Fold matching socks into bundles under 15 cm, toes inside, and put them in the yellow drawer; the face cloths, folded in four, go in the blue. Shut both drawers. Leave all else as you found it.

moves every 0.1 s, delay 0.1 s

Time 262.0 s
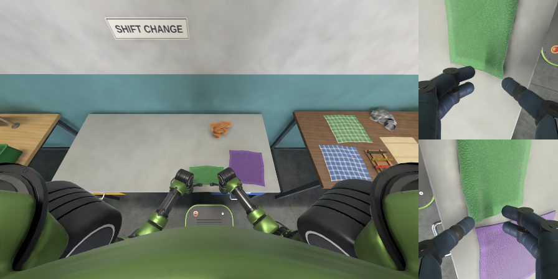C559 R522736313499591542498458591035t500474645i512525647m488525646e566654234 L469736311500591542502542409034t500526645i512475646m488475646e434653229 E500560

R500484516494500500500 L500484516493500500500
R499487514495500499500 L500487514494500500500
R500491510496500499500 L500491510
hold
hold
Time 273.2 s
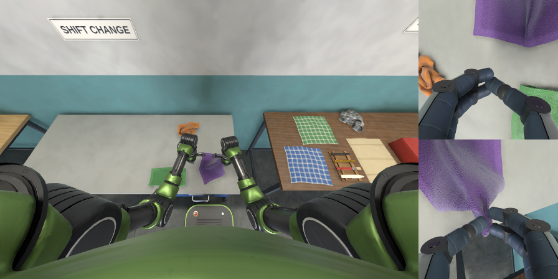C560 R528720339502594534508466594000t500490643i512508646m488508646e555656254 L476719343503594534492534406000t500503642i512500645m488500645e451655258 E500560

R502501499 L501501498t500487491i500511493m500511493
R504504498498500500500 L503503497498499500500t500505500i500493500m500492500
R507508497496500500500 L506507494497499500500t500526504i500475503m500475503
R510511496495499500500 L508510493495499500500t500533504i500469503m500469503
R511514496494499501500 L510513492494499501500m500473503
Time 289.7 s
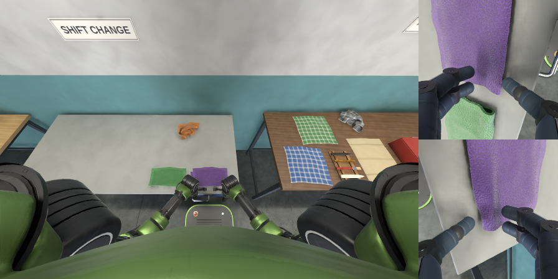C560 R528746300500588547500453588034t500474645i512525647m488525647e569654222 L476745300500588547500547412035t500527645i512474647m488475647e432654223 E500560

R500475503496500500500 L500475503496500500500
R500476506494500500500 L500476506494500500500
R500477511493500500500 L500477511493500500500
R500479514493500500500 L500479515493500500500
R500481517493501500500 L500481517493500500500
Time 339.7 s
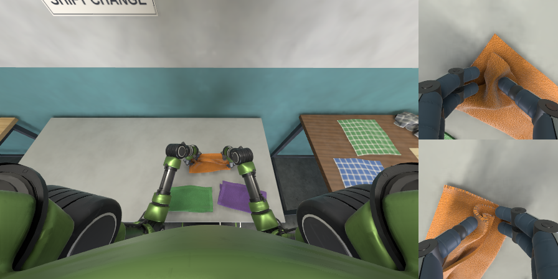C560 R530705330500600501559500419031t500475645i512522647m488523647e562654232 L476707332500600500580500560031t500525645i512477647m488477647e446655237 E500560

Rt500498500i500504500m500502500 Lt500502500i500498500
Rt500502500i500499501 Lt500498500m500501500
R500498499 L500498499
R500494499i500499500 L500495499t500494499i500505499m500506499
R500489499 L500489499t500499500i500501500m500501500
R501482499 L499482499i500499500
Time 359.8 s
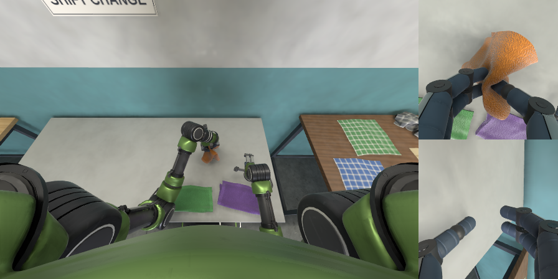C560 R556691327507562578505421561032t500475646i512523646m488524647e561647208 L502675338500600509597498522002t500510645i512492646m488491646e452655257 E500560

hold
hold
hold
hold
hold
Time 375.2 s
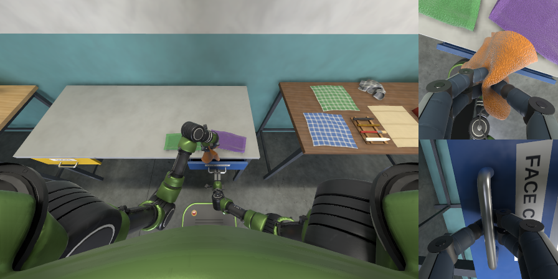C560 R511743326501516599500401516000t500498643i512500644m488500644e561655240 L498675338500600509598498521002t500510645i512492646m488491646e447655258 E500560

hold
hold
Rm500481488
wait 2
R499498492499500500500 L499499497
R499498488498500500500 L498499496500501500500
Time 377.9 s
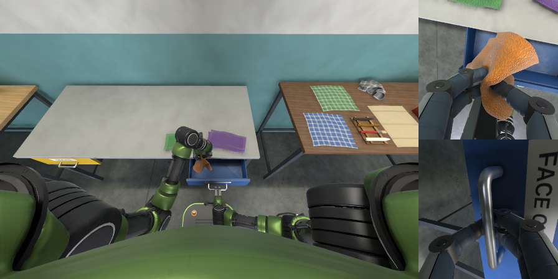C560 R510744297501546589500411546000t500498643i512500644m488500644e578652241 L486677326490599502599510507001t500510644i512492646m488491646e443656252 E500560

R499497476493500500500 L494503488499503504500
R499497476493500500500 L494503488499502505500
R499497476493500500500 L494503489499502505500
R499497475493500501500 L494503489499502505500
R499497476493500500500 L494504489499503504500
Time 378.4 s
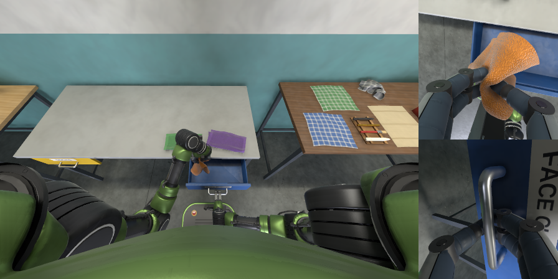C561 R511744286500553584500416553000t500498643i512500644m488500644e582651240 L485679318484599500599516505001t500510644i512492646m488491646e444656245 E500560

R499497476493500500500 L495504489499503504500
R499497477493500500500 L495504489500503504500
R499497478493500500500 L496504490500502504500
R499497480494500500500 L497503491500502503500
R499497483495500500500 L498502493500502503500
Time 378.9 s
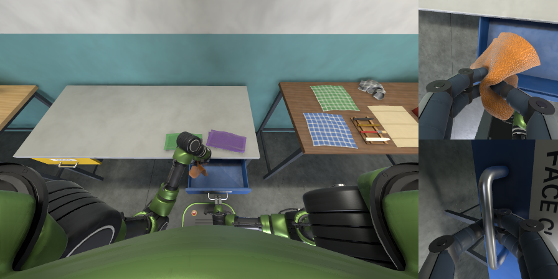C560 R510745282501561580500420561000t500499643i512500644m488500644e583651245 L482680318478598500598522500001t500510644i512492646m488491646e441656247 E500560

R499497487i500481488 L498501495
hold
hold
hold
hold
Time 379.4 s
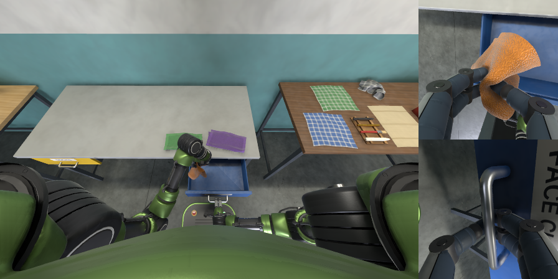C560 R510745279501564577500423564000t500499643i512500644m488500644e583651246 L481681317476597501597524499001t500510644i512492646m488491646e440656246 E500560

hold
hold
hold
hold
hold
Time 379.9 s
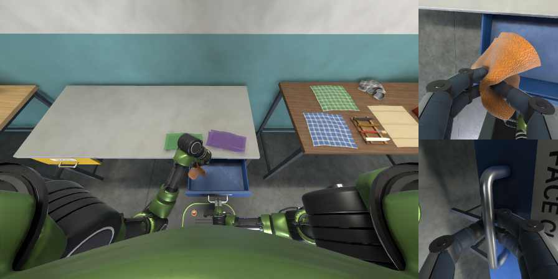C560 R510745278501564577500423564000t500499643i512500644m488500644e583651246 L481681317476597501597524499001t500510644i512492646m488491646e441656246 E500560

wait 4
L501504498500500501500
L502509498500500503500
L504517497500500504500
L505521497500500506500
L506524496500500506500
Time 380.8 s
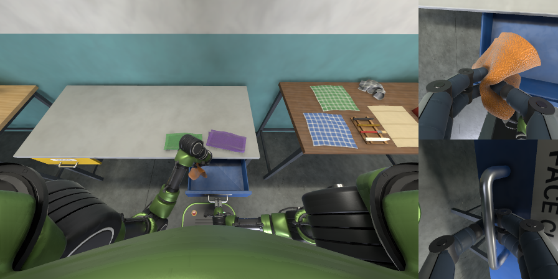C560 R510745278501564577500423564000t500499643i512500644m488500644e583651246 L482683317473596500596527499001t500509644i512492646m488491646e440656246 E500560

L506525496500500507500
L507526497500500507500
L506526497501500507500
L507526498501500507500
L507526497501501507500
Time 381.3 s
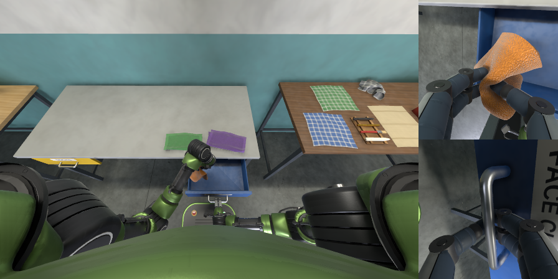C560 R510745279501564577500423564000t500499643i512500644m488500644e583651246 L484694316464593500593536499001t500509644i512492646m488491646e441656246 E500560

L507526498500501507500
L507527498500501507500
L506527498500500507500
L506528498500500507500
L506528498500500506500
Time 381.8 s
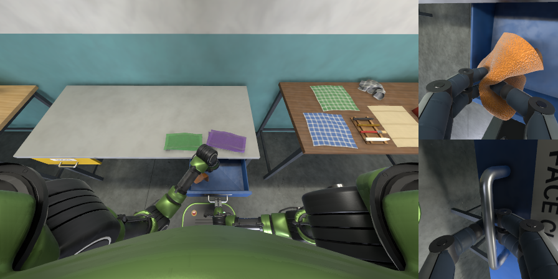C560 R510745279501564577500423564000t500499643i512500644m488500644e583651246 L486704316456590501590544499001t500509644i512491647m488491646e442656248 E500560

L507528499501500506500
L508526499501500506500
L509524499501500506500
L511520499500500506500
L514517499500500505500
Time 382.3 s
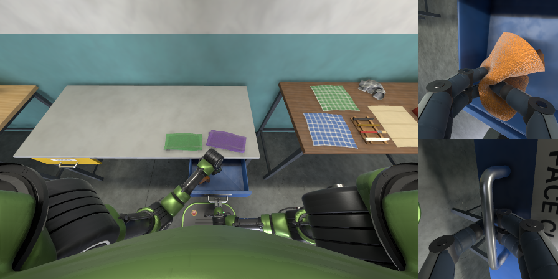C561 R511745275500564577499423564000t500499643i512500644m488500644e585650244 L490714312448585500585552500001t500509644i512491647m488491646e446656247 E500560

L518514498500500504500
L522512499
L525511499500500503500
L527510499
L527510498500501502500
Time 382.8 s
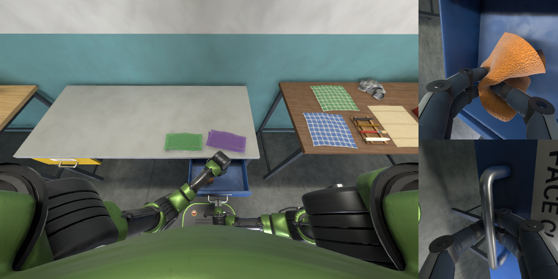C561 R511745275500564577499423564000t500499643i512500644m488500644e585650244 L496720312443582500582557500000t500509643i512491647m488491646e452655252 E500560

L527510498
L526510498
L525510499500500500500
L525510499
L524510499
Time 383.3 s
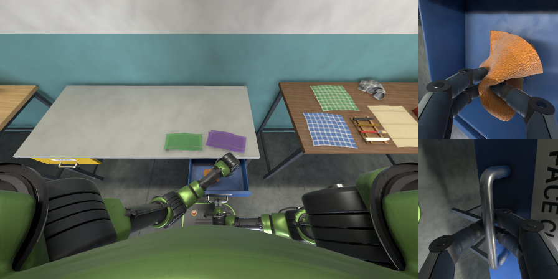C561 R511745275500564577499423564000t500499643i512500644m488500644e584650244 L508725312441581500581559499000t500509643i512491647m488491646e461653258 E500560

L523509499
L522508499
L519507498
L516505499
L510503499
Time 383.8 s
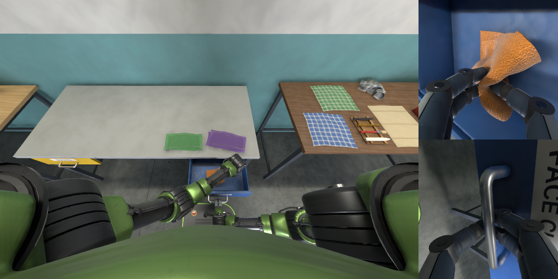C561 R511745275500564577499423564000t500499643i512500644m488500644e584650244 L516728312441581500581559500000t500509643i512491647m488491646e467651261 E500560

L505501499
hold
hold
hold
L503501499
L506502499500500498500
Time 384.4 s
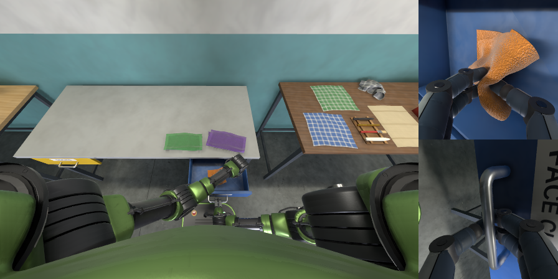C561 R511745275500564577499423564000t500499643i512500644m488500644e584650244 L518729312441581500581559500000t500509643i512491647m488491646e470650263 E500560

L511504499500500497500
L514506499500500496500
L516507499501500496500
L517508499501500495500
L517509498500500495500
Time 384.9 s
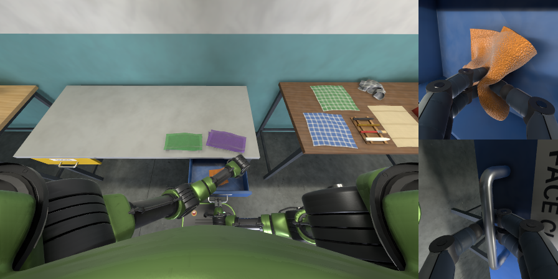C561 R511745275500564577499423564000t500499643i512500644m488500644e584650244 L524732312445583500583555500000t500509643i512491647m488491646e473648264 E500560

L516509498500500494500
L516510498500500494500
L515511499500500493500
L514511499500500491500
L513512499500500489500
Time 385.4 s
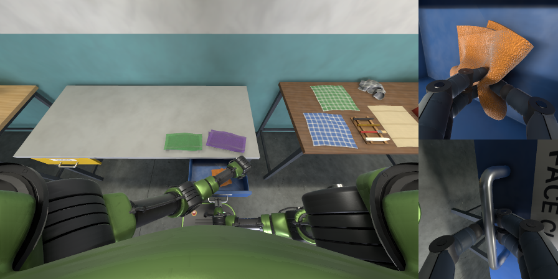C561 R511745275500564577499423564000t500499643i512500644m488500644e584650244 L530736312451587500587549500001t500509643i512491647m488491646e475647266 E500560

L512512499500500489500
L511512499500500489500
L509510499500500491500
L507508499501500492500
L504505499
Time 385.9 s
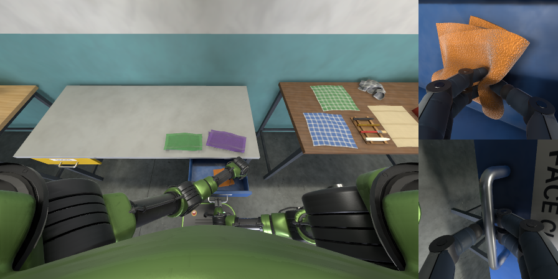C561 R511745275500564577499423564000t500499643i512500644m488500644e584650244 L535740312463593500593537500001t500509644i512492646m488491646e475647266 E500560

hold
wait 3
Lt500474485i500522488m500521489
Lt500492495i500505496m500505496
Lt500513501i500486500m500486500
Lt500521501i500479500m500480500
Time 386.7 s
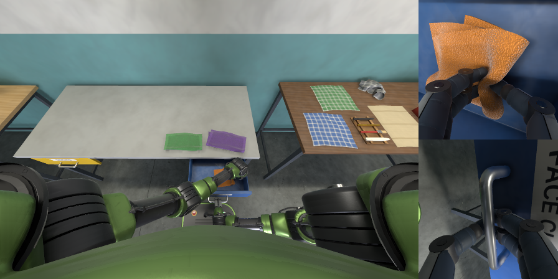C561 R511745275500564577499423564000t500499643i512500644m488500644e584650244 L535742312466594500594534500005t500511643i512489646m488488646e474647265 E500560

Lt500524502i500478500m500479501
Lt500515501i500486500m500487500
Lt500505500i500495500m500495500
hold
Lt500498500
L499498499i500501500
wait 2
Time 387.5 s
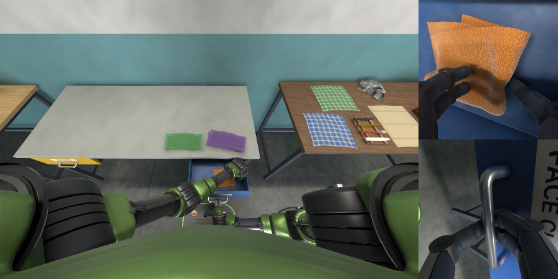C561 R511745275500564577499423564000t500499643i512500644m488500644e584650244 L535741312466594500594534500044t500531645i512470646m488470646e474648265 E500560

L498498499
hold
L498498499
L499498499
L499497499
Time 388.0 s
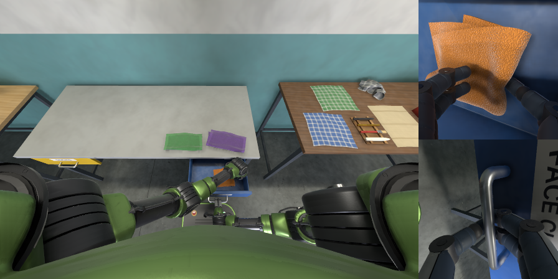C561 R511745275500564577499423564000t500499643i512500644m488500644e584650244 L535741312466594500594534500043t500530645i512470646m488470646e473648265 E500560

hold
hold
L498498499
L498495499500500499500
L497489499500500497500
L495481499500500495500
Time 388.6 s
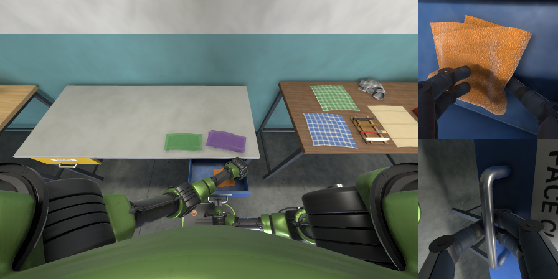C561 R511745275500564577499423564000t500499643i512500644m488500644e584650244 L535740312466594500594534500043t500530645i512470646m488470646e473648265 E500560

L493474499500500492500
L491469499500500491500
L490467500500500490500
L488466501500500490500
L487466502500500490500
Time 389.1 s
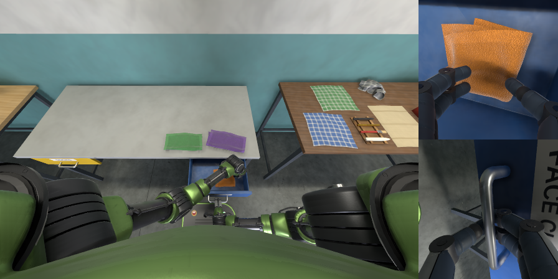C561 R511745275500564577499423564000t500499643i512500644m488500644e584650244 L533731312475597500597525500043t500530645i512470646m488470646e464652260 E500560

L486466503500500489500
L485467505500500489500
L485469506500500489500
L485471508500500489500
L486475508500500490500
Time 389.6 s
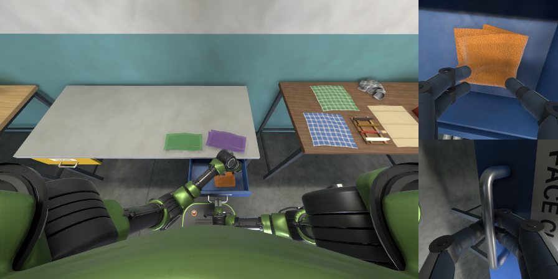C561 R511745275500564577499423564000t500499643i512500644m488500644e584650244 L528719314489599500599511500043t500530645i512470646m488470646e454654254 E500560

L488479507500500492500
L491484505500501494500
hold
L497495501
hold
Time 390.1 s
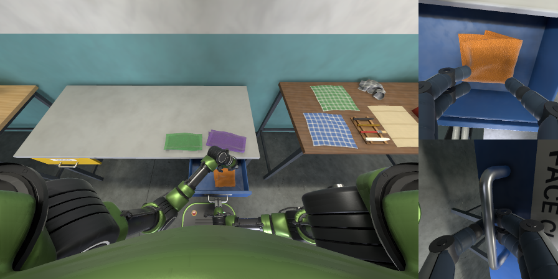C561 R511745275500564577499423564000t500499643i512500644m488500644e585650244 L525711316500600500600500500043t500530645i512470646m488470646e450655251 E500560

hold
hold
hold
L504504499502499501500t500507500i500494500m500494500
L509510499503499502500
L515517500505500503500
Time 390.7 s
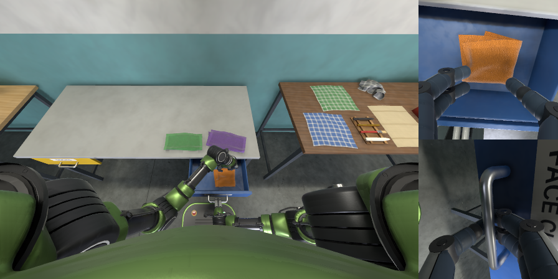C561 R511745275500564577499423564000t500499643i512500644m488500644e585650244 L525712317500600501600500500048t500533645i512468646m488468646e450655252 E500560

L518522500506500503500
L519526499507500504500
L518528499508500504500
L516529499508500504500
L514530498508500504500
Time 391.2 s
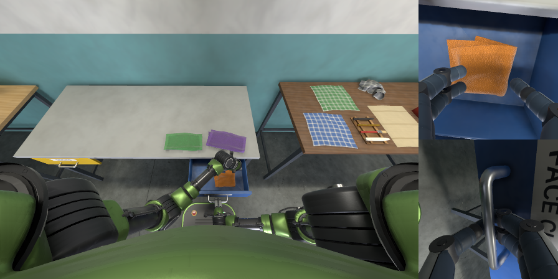C561 R511745275500564577499423564000t500499643i512500644m488500644e584650244 L531721317494599508600506500056t500537645i512465646m488464646e454655254 E500560

L512530498508499504500
L510528498508499504500
L507525498507499503500
L504521498506500503500
hold
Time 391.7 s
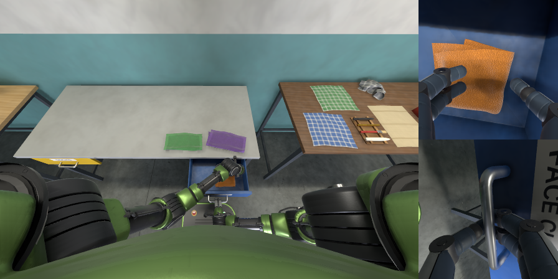C561 R511745275500564577499423564000t500499643i512500644m488500644e584650244 L535732317489598518599511502056t500537645i512465646m488464646e458654255 E500560

L501507499
L500502499
hold
hold
L499504498499500499500
L499508498497500499500
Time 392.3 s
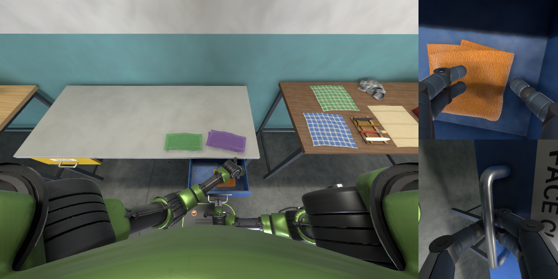C561 R511745275500564577499423564000t500499643i512500644m488500644e584650244 L536735317488597520599512502056t500537645i512465646m488464646e459653256 E500560

L499512498495500499500
L500513498494500500500
L500514498493499500500
L500514498493500500500
L499514498493500500500
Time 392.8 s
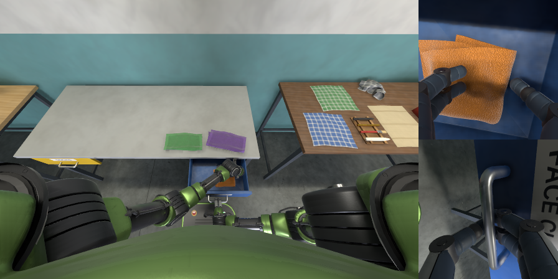C561 R511745275500564577499423564000t500499643i512500644m488500644e584650244 L536740317488598514599512502056t500537645i512465646m488464646e461653258 E500560

L500513498494500499500
L500509498
hold
L499501499499500500500
hold
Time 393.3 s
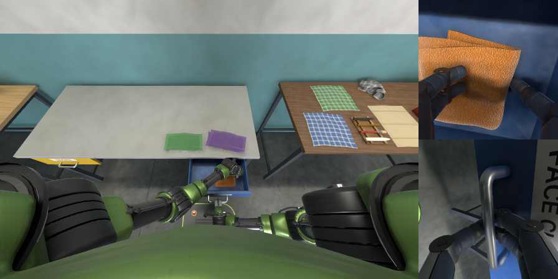C561 R511745275500564577499423564000t500499643i512500644m488500644e584650244 L536744316489599507599511501056t500537645i512464646m488464646e464651261 E500560

hold
Lm500500501
Lt500496500i500504500m500504500
L500499499500501500500t500488500i500512500m500512500
L501499499500502500500m500512500
L501499499500503500500t500488500i500512500m500512500
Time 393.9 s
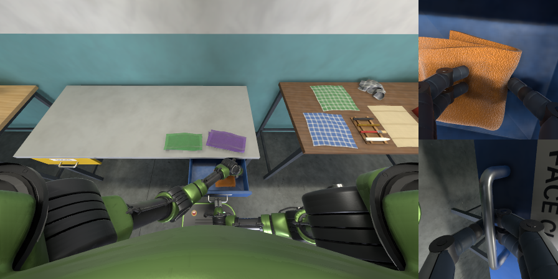C561 R511745275500564577499423564000t500499643i512500644m488500644e584650244 L536744316488599507599512500040t500529645i512472646m488472646e465651262 E500560

L501499499500504500500t500488500i500512500m500512500
L501499499t500489500i500511500m500512500
L501499499500504500500t500495499i500504499m500505499
Lt500482492i500515495m500515495
L501500498501504500500t500471484i500524489m500524489
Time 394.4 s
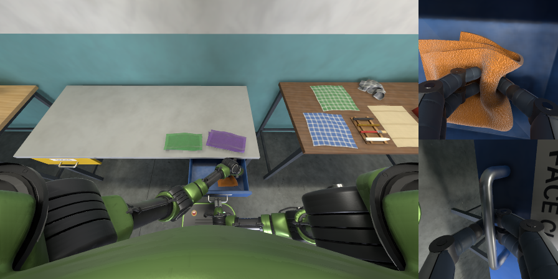C561 R511745275500564577499423564000t500499643i512500644m488500644e584650244 L537744316488599507599512496018t500517645i512483646m488482646e465651262 E500560

L501499498501504500500t500470482i500526488m500526488
L501499499500504500500t500476486i500521490m500522490
L501499499500504500500m500520491
L501499499500503500500t500477487i500520491
L501499499500503500500m500519491
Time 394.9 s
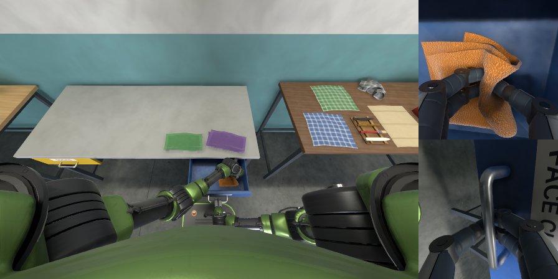C561 R511745275500564577499423564000t500499643i512500644m488500644e584650244 L537744316488599508599512491004t500510642i512488644m488489644e466651263 E500560

L501499499500503500500t500478487
L501499499500504500500t500478488i500519491
L501499499500504500500m500518492
L501498499500504500500
L501498499500504500500i500519492
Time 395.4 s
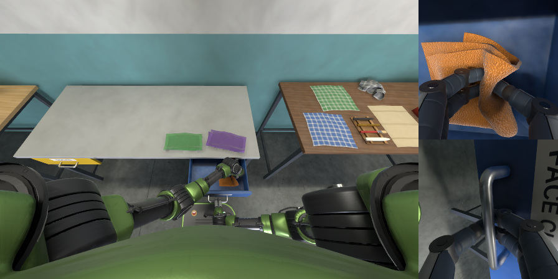C561 R511745275500564577499423564000t500499643i512500644m488500644e584650244 L538743316489599508598513486004t500510642i512488644m488489644e466651263 E500560

L501498499500504500500t500479489
L501499499
L501499499500502500500
Li500518492m500517492
Lt500480490m500517493
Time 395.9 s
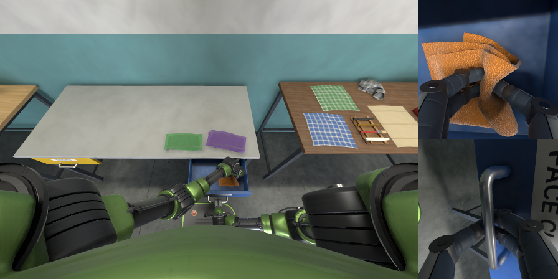C561 R511745275500564577499423564000t500499643i512500644m488500644e584650244 L539743316489599509598513482005t500510642i512488645m488489644e467650264 E500560

Lt500481490i500517492m500516493
hold
Lt500481491i500516493m500516493
Lt500482491
Lm500515493
Lt500479489i500519492m500518492
Lt500476486i500522490m500521490
Lt500475485i500522489
Lm500522490
Li500522489
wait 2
L498495498500500499500
L497491498499499498500
L496485497499498497500
L495482497498497497500m500521489
L495479497498497496500
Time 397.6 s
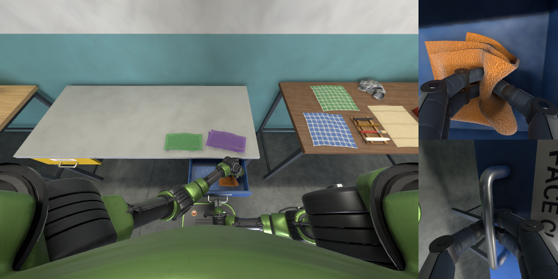C561 R511745275500564577499423564000t500499643i512500644m488500644e584650244 L538741316490599508598511483004t500510642i512488645m488489645e465651263 E500560

L495478497497497496500
L496477497497496494500
L496477496497496493500
L497477496497496492500
L497477496497496491500i500522489
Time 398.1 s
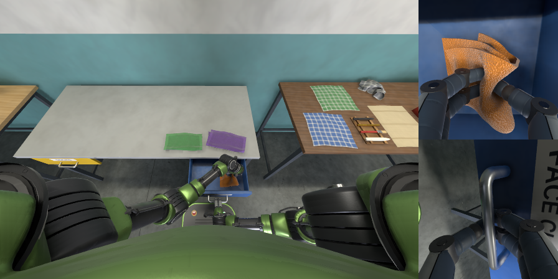C561 R511745275500564577499423564000t500499643i512500644m488500644e584650244 L537733315496600504599504488004t500510642i512488645m488489645e460653259 E500560

L497477496497496490500
L497477496498496490500
L498477496498496490500
L498477496498496489500
L498477496498496487500
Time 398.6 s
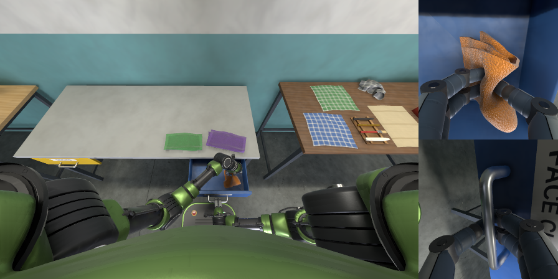C561 R511745275500564577499423564000t500499643i512500644m488500644e584650244 L536725314508600501599492493004t500510642i512489645m488489645e454654254 E500560

L498478496498496485500
L498478496499496483500
L498480497500496483500
L499482497500496485500
L499486497500497488500
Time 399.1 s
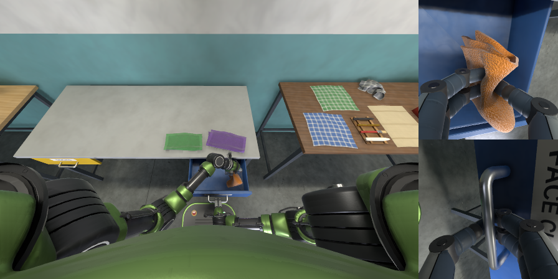C561 R511745275500564577499423564000t500499643i512500644m488500644e585650244 L536717313527596500596473498004t500510642i512489644m488490644e448656249 E500560

L500490498500498492500t500474484
hold
hold
hold
hold
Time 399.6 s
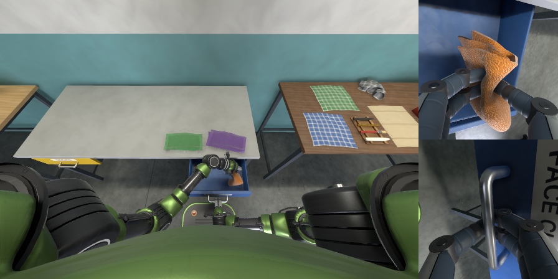C561 R511745275500564577499423564000t500499643i512500644m488500644e585650244 L537713313537593501593463501004t500510643i512489644m488490644e445656246 E500560

hold
hold
hold
hold
hold
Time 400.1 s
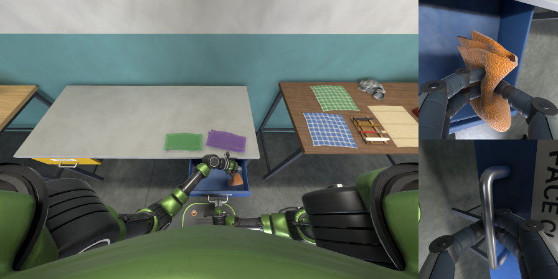C561 R511745275500564577499423564000t500499643i512500644m488500644e585650244 L537713312537593501593463501004t500510643i512489644m488490644e445656246 E500560

hold
hold
hold
hold
hold
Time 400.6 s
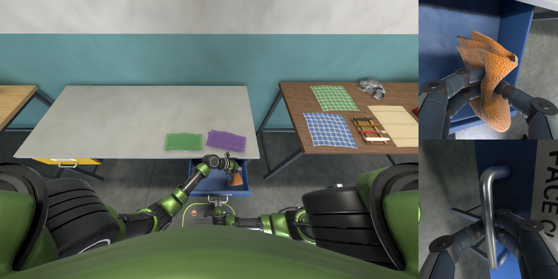C561 R511745275500564577499423564000t500499643i512500644m488500644e585650244 L537713312537593501593463501004t500510643i512489644m488490644e445656246 E500560

hold
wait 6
L499505498500500497500
L498510498500500495500
L496517498500500493500
L494520498500500491500
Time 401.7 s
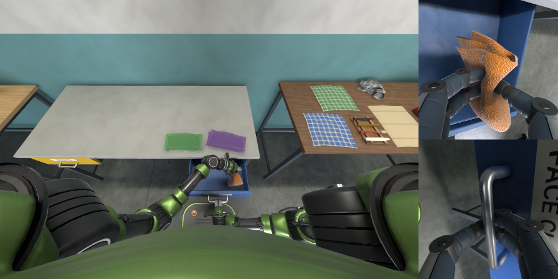C561 R511745275500564577499423564000t500499643i512500644m488500644e585650244 L536715312540591501591460501004t500510643i512489644m488490644e445656246 E500560

L492521498500500489500
L491520498500500489500
L489517498500500490500
L488514498500500492500
L485511498500501494500
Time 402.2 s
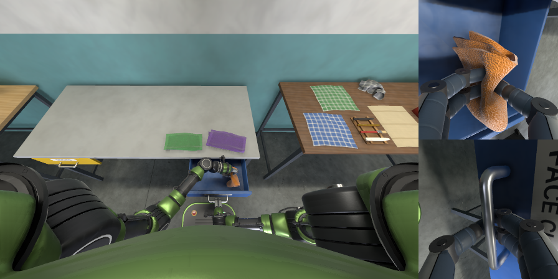C561 R511745275500564577499423564000t500499643i512500644m488500644e585650244 L534722312551586500586449500004t500510643i512489644m488490644e444656245 E500560

L482509498500500495500
L479507499500500496500
L476507499500500496500
L475506499500500496500
L475505499
